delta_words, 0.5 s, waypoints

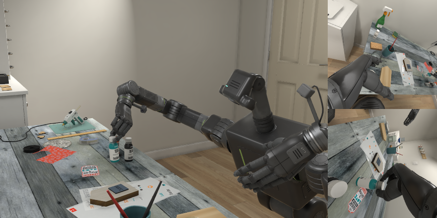R -187 415 1268, -53 79 -32, 50 -1 -86, 14, tips 15 24 124, 15 62 126, 6 44 70, -10 41 63, -22 39 57. L 217 306 779, -43 47 77, 68 -40 62, 96, tips 15 12 123, 21 -106 124, 4 -106 125, -13 -107 122, -28 -104 102. Camera 1304, 0 23 97, 100 -1 0

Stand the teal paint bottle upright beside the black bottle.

R right 86 down 15 away 7 tipnear 3 tipleft 4 close 14t501503499i501497499m500500501r500500500l500500500 L right 0
